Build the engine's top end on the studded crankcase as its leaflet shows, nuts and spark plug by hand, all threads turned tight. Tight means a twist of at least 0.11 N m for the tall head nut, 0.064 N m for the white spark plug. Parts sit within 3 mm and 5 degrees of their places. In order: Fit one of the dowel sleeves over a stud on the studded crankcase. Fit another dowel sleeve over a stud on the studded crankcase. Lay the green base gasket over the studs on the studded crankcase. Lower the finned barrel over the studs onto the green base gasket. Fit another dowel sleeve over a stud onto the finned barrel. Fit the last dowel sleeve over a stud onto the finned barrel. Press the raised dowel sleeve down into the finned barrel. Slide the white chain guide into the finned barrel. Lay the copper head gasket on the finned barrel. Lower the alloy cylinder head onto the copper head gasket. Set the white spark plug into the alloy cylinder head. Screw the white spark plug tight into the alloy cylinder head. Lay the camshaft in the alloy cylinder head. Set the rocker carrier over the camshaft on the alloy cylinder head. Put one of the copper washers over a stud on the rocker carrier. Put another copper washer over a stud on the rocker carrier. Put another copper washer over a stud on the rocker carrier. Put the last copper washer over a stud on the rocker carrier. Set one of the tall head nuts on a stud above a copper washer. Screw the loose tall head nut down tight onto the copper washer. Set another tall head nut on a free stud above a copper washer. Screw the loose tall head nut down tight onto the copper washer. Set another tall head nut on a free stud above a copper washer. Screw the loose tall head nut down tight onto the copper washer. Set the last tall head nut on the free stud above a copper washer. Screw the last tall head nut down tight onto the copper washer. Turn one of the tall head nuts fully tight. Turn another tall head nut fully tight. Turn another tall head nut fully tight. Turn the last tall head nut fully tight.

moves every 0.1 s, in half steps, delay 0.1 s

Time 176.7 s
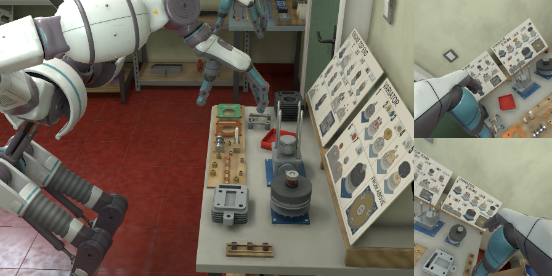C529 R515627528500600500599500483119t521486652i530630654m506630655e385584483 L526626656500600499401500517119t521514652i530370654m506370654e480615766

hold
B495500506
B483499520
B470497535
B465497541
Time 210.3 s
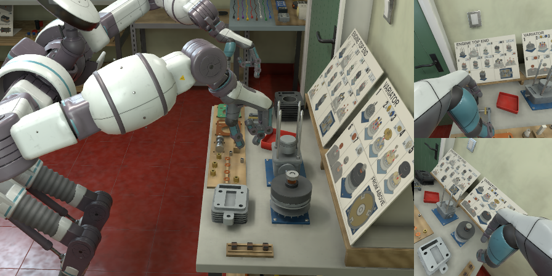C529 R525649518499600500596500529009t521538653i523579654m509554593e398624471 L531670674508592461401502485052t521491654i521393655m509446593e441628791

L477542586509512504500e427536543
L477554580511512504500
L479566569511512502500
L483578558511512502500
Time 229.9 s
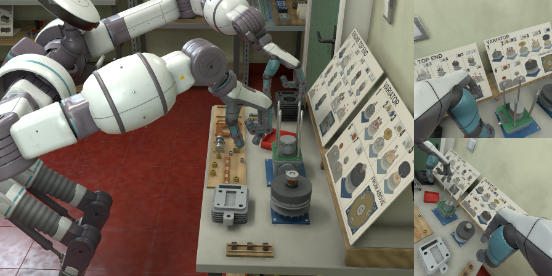C529 R525648519499600500596500529009t521538653i523579654m509554593e398623471 L561667622498595468400500505055t521493653i521391655m509445593e482621744

hold
hold
Lt500501500i500499500m500500501
Lt500505501i502494501m499499514
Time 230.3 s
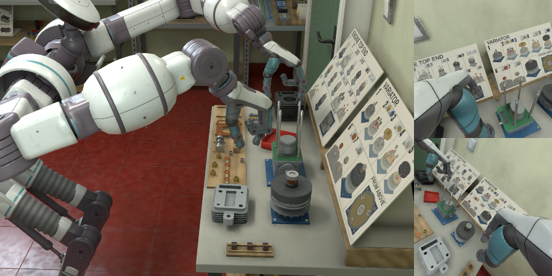C529 R525649519499600500596501529009t521538653i523579654m509554593e398623471 L561667622498595468400499505055t521493653i521391655m509446593e482621744

Lt500512501i505487501m498486539
Lt500516500i507487500m497451556
Lt501515498i507488498m498435545
Li504493498m499447520
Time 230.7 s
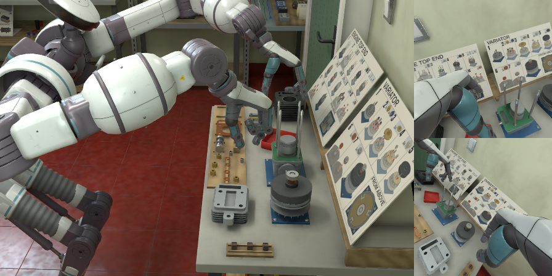C529 R525649519499600500596501529009t521538653i523579654m509554593e398623471 L561667622498595468400499505091t521507653i527377655m506417645e482621744

Lt500504499m500472502
Lm500485499
hold
L501500514t500497501i500502500m500502500
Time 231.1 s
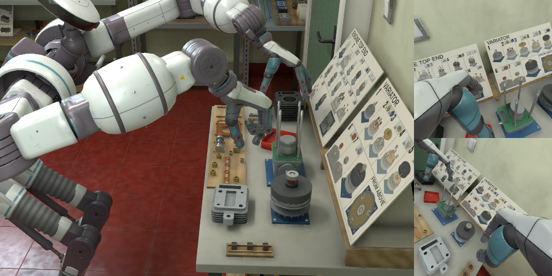C529 R525649519499600500596501529009t521538653i523579654m509554593e398623471 L561667622498595468400499505119t521514652i530373655m506372654e482621744

L502500538502498500500t500495501i500503500m500505500
L501500565506498499500t500496501
L499502586510500500500t500497501i500497499e468494551
L499504598512498500500t500495501m500502500
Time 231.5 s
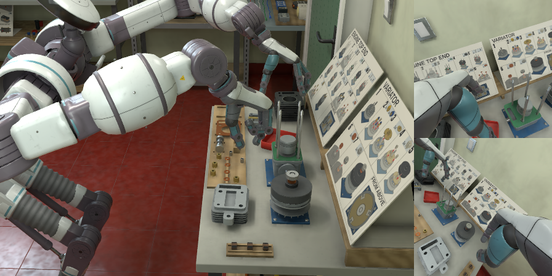C529 R525649519499600500596501529009t521538653i523579654m509554593e398623471 L561667632499596471400500504111t522509653i529381657m506376654e479622749

L498506602512498500500t500498500i500492498m500501500
L501510604513498502500i500496498e461506557
L501516604515498501500t500498500i500497499m500501500e461502551
L500520602515498501500t500501500i500500499m500499500e463508548
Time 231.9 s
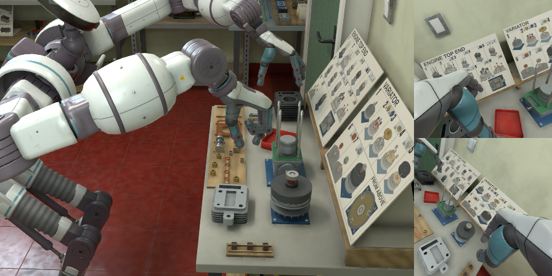C529 R525649519499600500596500529009t521538653i523579654m509554593e398624471 L561669655499598480400500502110t522507653i529377655m506377654e471622762

L500524600515498501500e461510549
L499530598514498499500m500499500e462510544
L501540596514498499500e466520542
L501552586515498501500e472522534
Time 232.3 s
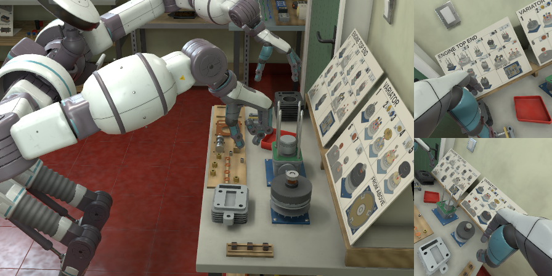C529 R525649519499600500596500529009t521538653i523579654m509554593e398624471 L561675677500599490400500501111t522508653i530376654m506376654e463624772

L500566571513498502500e479524527
L500566551510500500500e482520522
L500560533508500498500
L499544515
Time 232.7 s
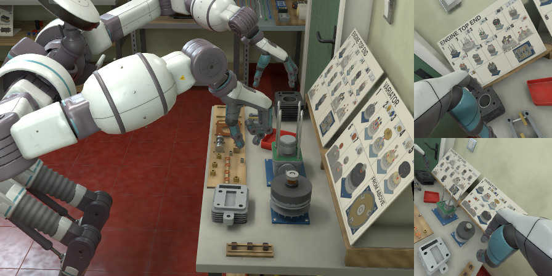C529 R525649519499600500596501529009t521538653i523579654m509554593e398624471 L561690692500600498400500500111t522508653i530376654m506376654e457630779

L499520504
L500504500
hold
hold
L500526500502500502500
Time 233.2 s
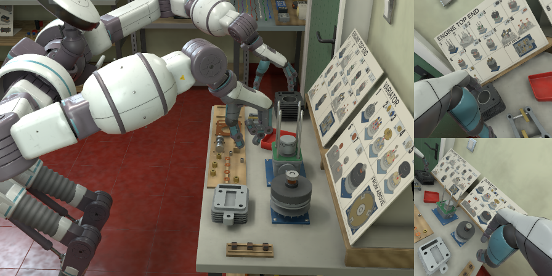C529 R525649519499600500596501529009t521538653i523579654m509554593e398623471 L561692692500600499400500500111t522508653i530376654m506376654e457632780

L502550500
L502556500
L500542500e502514502
L498524498e500504502
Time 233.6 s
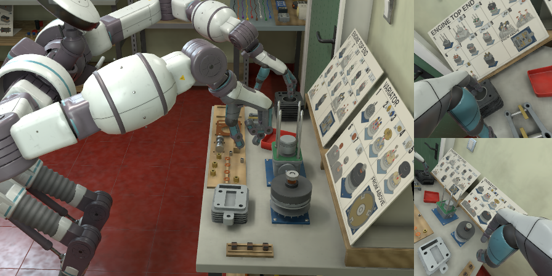C529 R525649519499600500596501529009t521538653i523579654m509554593e398623471 L561700692500600500400500500111t522508653i530376654m506376654e458635779

hold
hold
hold
L490500502
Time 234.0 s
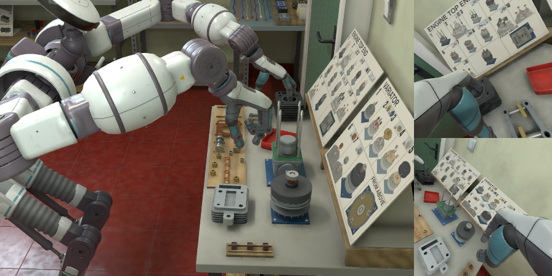C529 R525649519499600500596501529009t521538653i523579654m509554593e398623471 L561703692500600500400500500111t522508653i530376654m506376654e458635779

L478500502
L472500504
L472500504
L472500504
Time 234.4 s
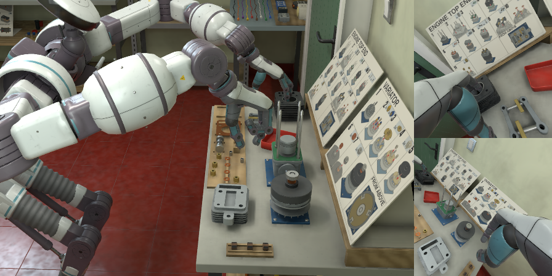C529 R525649519499600500596501529009t521538653i523579654m509554593e398623471 L557703693500600500400500500112t522508653i529376654m506374654e456636781

L472500502m499505501
Li501504501m499507501
L492500500m499508501
Li501504502m499508501
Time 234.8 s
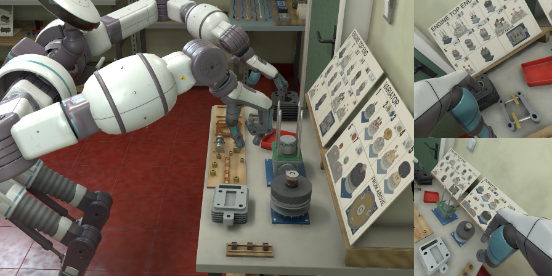C529 R525649519499600500596501529009t521538653i523579654m509554593e398623471 L553703693500600500400500500114t522507653i529375654m506372654e454636784

hold
L498498500i501503501m499508500
L496484501i501502500e498486498
L498468500
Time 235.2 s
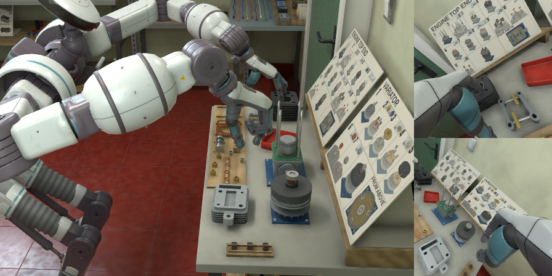C529 R525649519499600500596501529009t521538653i523579654m509554593e398623471 L553703693500600500400500500112t522507653i529376655m506375655e454636784

L500454500i501501500m498505500
L506450501i500499500m500499501
L518442500500502500500m500496500
L533436501m501496500e509470486
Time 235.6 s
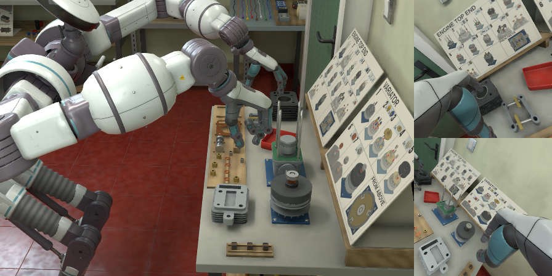C529 R525648519499600500596500529009t521538653i523579654m509554593e399624471 L554693693500600500400500500109t522508653i530377655m505380655e453632783

L552446504500502500500m500497500
L566470505500502500500
L566510505498502500500m500499500
L556542505500502500500
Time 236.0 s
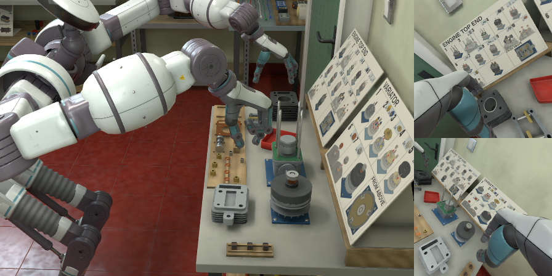C529 R525649518499600500596501529009t521538653i523579654m509554593e398624471 L565684694500600500400500502111t522508653i530377655m505377655e459629778

L536556505500502500500e516516489
L517548503
L504528501
hold
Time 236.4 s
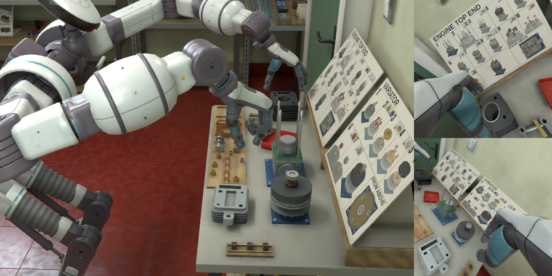C529 R525649519499600500596501529009t521538653i523579654m509554593e399624471 L572693695499600500400499504111t522508653i530377655m506376655e462632776

hold
hold
L498526500500502498500
L498550500
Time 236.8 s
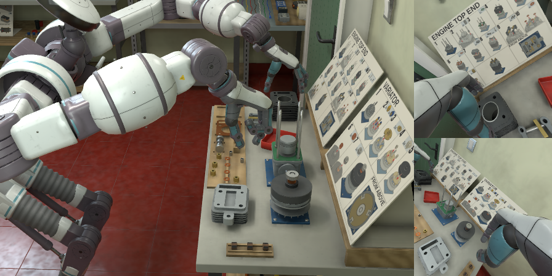C529 R525649519499600500596501529009t521538653i523579654m509554593e399624471 L572695695499600500400499504111t522508653i530377655m506376655e462633776

L500556500
L500546500e505512497
L500526500
hold
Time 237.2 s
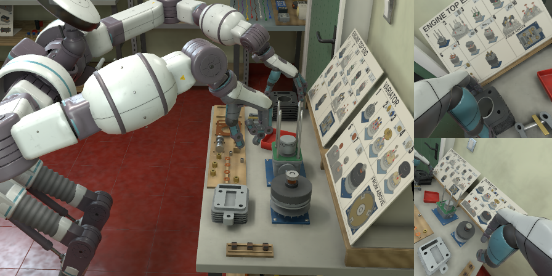C529 R525648519499600500596501529009t521538653i523579654m509554593e398623471 L572706695500600500400500504111t522508653i530377655m506376655e462637776

hold
hold
L500500500t500499500m500501500
Lt500495500i500504500m500505500
Lt500492500i500507500m500508500
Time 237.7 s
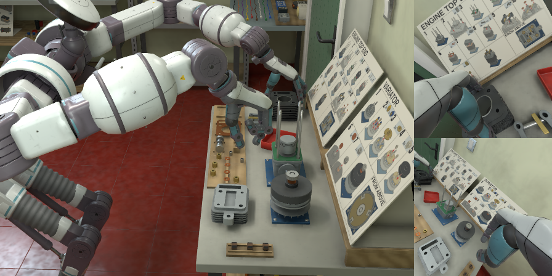C529 R525649519499600500596501529009t521538653i523579654m509554593e398623471 L572706695500600499400500504110t522507653i530377655m506377655e462637776

Lt500490500i500510500m500510500
Lt500490500i500497500m500499500
Lt499497500i500498500m501500500
Lt500490501i499507501m500504500
